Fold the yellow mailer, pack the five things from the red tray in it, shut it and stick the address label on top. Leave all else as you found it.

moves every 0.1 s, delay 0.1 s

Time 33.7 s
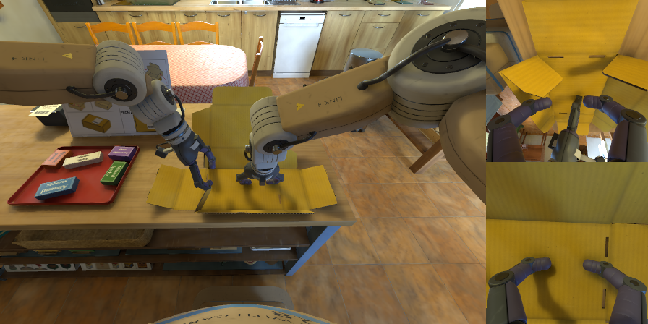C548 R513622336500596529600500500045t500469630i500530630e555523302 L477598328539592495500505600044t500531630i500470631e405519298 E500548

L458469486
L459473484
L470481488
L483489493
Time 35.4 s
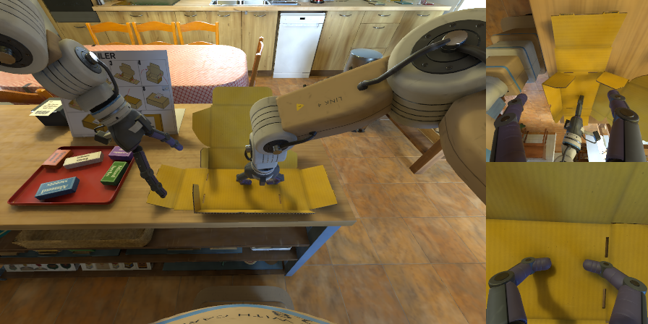C548 R514622336501596529600500500045t500469630i500531630e555523302 L458585322539592496500504600126t500574647i500426646e390513287 E500548

L495500503507508496500t500488499i500513500
L483501509520522489500
L472502513530532484500t500490499
L466503516535537482500t500495501i500510502
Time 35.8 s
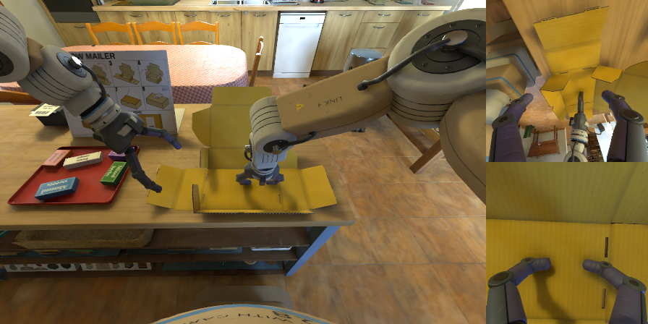C548 R514622336501596529600500500045t500469630i500530630e555523302 L452585325551586506525479595107t500562646i500438647e379518280 E500548

Rt500495504 L464505517536537482500t500501500i500501500
L463507516536536482500t500501500
L465515511537534484500t500497501i500508501e485523482
L470527505541532485500t500483502i500526501
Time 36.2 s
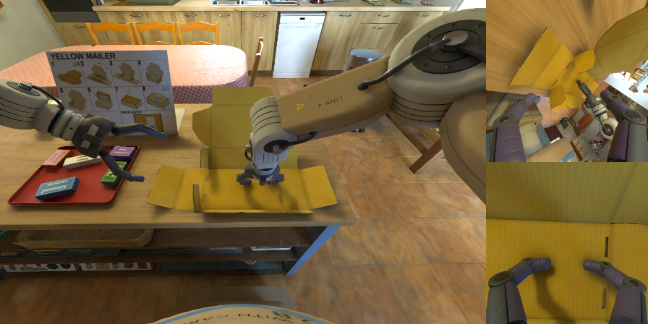C548 R514622336501596529600499500045t500469630i500530630e556523302 L437589332576564511552430549102t500561647i500442647e369530269 E500548

L482534500537524484500t500500499i500497499
L496538497528515483500
Rt500495504i500504505 L511531496517507486500
L526518497508502490500
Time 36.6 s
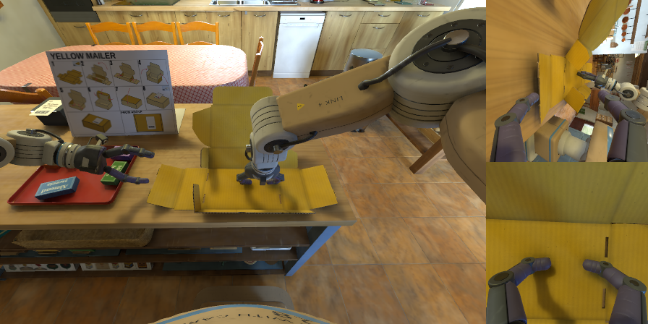C548 R514622336501596529600499500045t500469630i500530630e556523302 L434601332590543512543410504100t500560646i500443647e367540268 E500548

L535506499502500493500t500501500
L539500499500500496500i500499500
L538496499500500498500
L536492499
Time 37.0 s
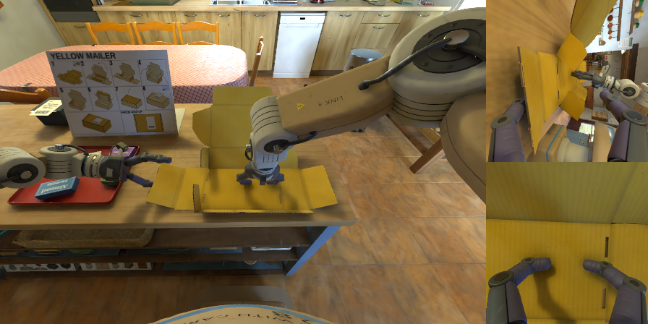C548 R514622336501596529600499500045t500469630i500530630e556523302 L449604332593534512535406500106t500561646i500438646e370547272 E500548

L533486499500499499500
L530481499500499498500
Ri500505504 L528478499i500505501
L528478499500500498500
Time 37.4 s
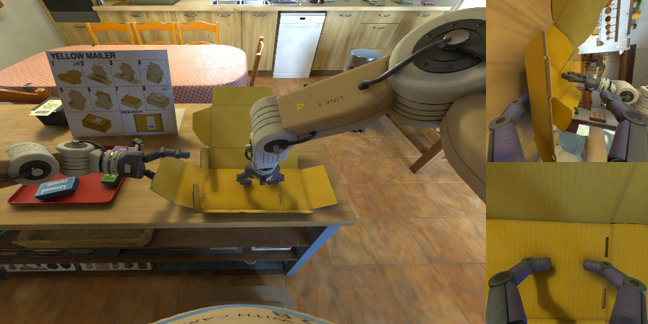C548 R514622336501596529600499500045t500469630i500531630e556523302 L461598332594533513533406500110t500561646i500435645e372547275 E500548

L531481499500500498500i500507502
L533486499i500507502
L527491499i500506502
L514495499501500499500
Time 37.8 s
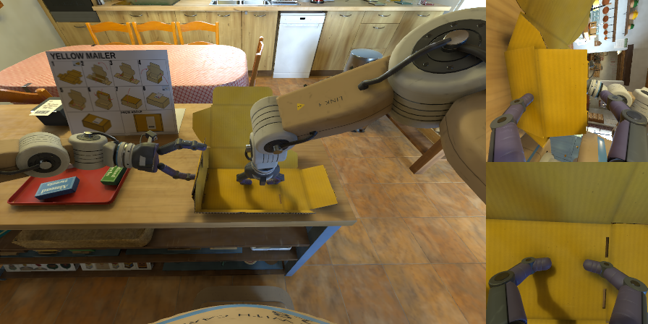C548 R514622336501596529600500500045t500470630i500531630e556523302 L472592332594532513532405500108t500561646i500437646e374546278 E500548

Ri500504505 L496500500501500500500i500507501e499497499
L477505500500500502500i500508501
Rt500495503 L463506500500500508500i500506501
L457501499500499514500i500503501
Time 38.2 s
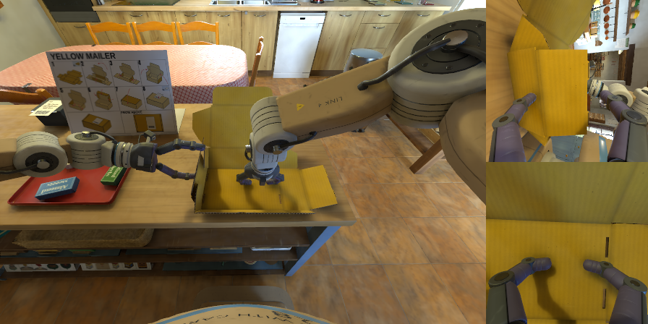C548 R514622336501596529600500500045t500469630i500531630e556523302 L465594332592536513536407500102t500561646i500443647e373544276 E500548

L460487499501498519500
L470473498503496523500i500497499
L484464498504495525500t500488500i500509499
L496463498505494527500t500487500i500509499
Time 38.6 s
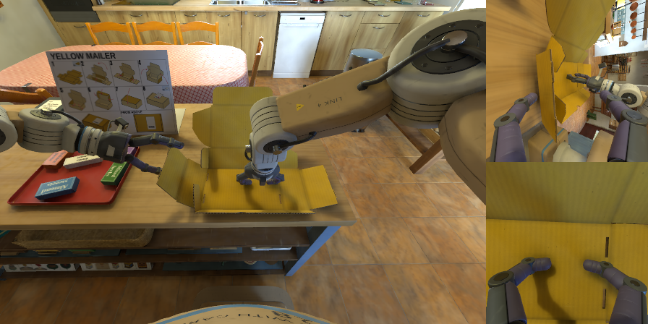C548 R514622336501596529600499500045t500469630i500531630e556523302 L452585331577560520562421499096t500558646i500445647e369531269 E500548

L510467498506494529500t500489500i500511500e522451514
L522473498507494531500t500494500i500512500
L525480499507495527500t500496500i500512500
L518488499504497518500t500495500i500512500
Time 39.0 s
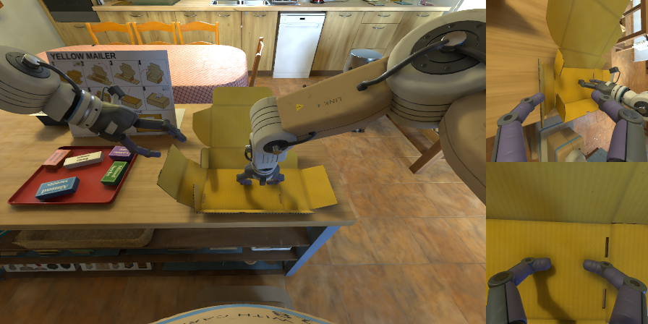C548 R514622336501596529600499500045t500469630i500530630e555524302 L457575331547582532587451499069t500546646i500460647e381511277 E500548

L509494499502499509500t500493500i500512500
Rt500497504 Lt500492500i500512500
Ri500505506 Lt500489500i500505500
Lt500488500i500504500
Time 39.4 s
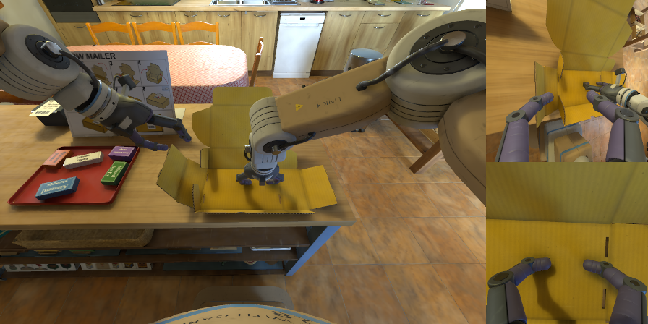C548 R514622336501596529600499500045t500469630i500531630e555523302 L459574331540585534591458500049t500538646i500472647e385507279 E500548

Lt500499500i500503500
Rt500496503 Lt500494498i500515496
Lt500495500i500501500
L502498499t500490498i500510497
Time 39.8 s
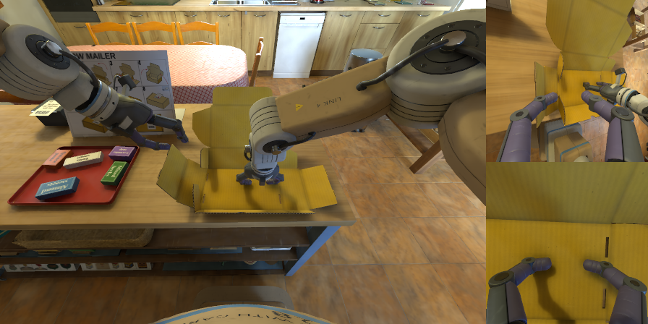C548 R514622336501596529600499500045t500469630i500531630e555523302 L459574331540585534591458499030t500528645i500481645e385507279 E500548

Lt500498501i500494502
L502499500
Li500493501
Li500497500
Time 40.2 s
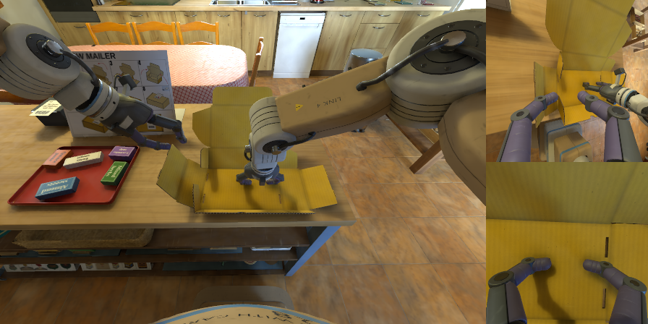C548 R514622336501596529600499500045t500469630i500531630e555523302 L460574331540585534591458499033t500526646i500476647e386507279 E500548

R502506498
R510489495500502502500t500497503
R520470493499507505500i500506505
R525468500497520512500t500501499i500502500
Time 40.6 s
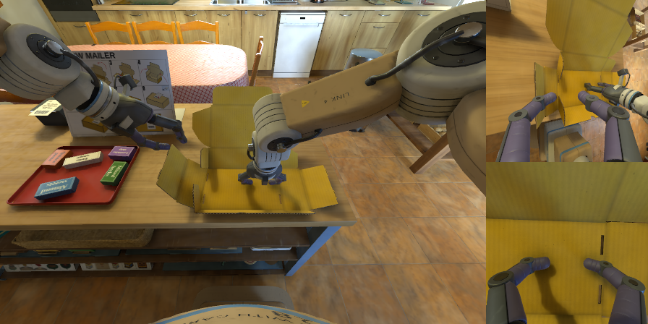C548 R518617334500596529600502496051t500467633i500535635e561519301 L460574331540585533591458500034t500526646i500475647e386507278 E500548

R525478507495533519500t500502498i500497496 L504499497500500501500
R525490514492542524500t500502498i500496496 L514509499500500505500
R526494518491547526500i500497497 L525519501501500510500
R526497518488547525500 L532524502501499513500
